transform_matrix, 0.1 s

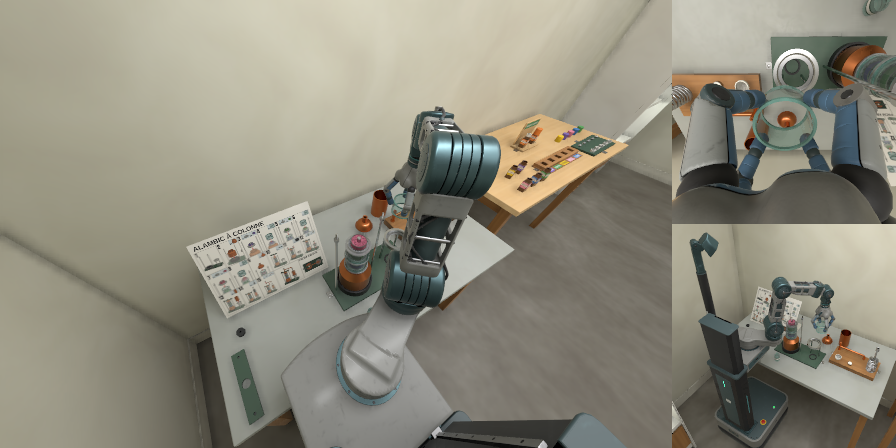R 377 -377 304, 0 -1 -100, 71 70 -1, 74, tips 0 -45 156, 47 0 157, 0 47 157, -46 0 157. Base. Camera 7 123 837, 57 -34 -75, -51 -86 0
matrix: -0.701 0.713 0.000 0.377 0.713 0.701 -0.008 -0.377 -0.006 -0.006 -1.000 0.304; gripper: 0.074; thumb: 0.000 -0.045 0.156; index: 0.047 0.000 0.157; middle: 0.000 0.047 0.157; ring: -0.046 0.000 0.157
base: 0.000 0.000 0.000

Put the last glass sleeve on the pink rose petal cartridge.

matrix: -0.703 0.711 0.000 0.400 0.711 0.703 -0.002 -0.336 -0.001 -0.001 -1.000 0.329; gripper: 0.058; thumb: 0.000 -0.028 0.151; index: 0.019 0.000 0.148; middle: 0.000 0.018 0.147; ring: -0.019 0.000 0.148
